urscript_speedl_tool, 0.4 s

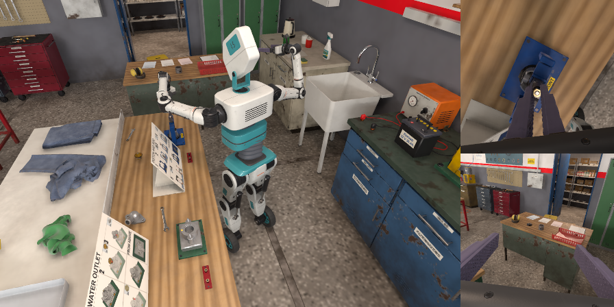R 245 671 2060, -66 19 72, 74 6 66, 128. L -464 1013 1782, 0 100 0, 68 0 73, 12. Base. Camera 1235, -1 62 78, 100 2 0

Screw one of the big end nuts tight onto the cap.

speedl(in_tool([0.000, 0.000, 0.000, 0.00, 0.00, 0.00]), a=5) # right
rq_move(0) # right
speedl(in_tool([0.000, 0.000, 0.001, 0.00, 0.00, 2.09]), a=5) # left
rq_move(255) # left
set_base([0.000, 0.000, 0.000])
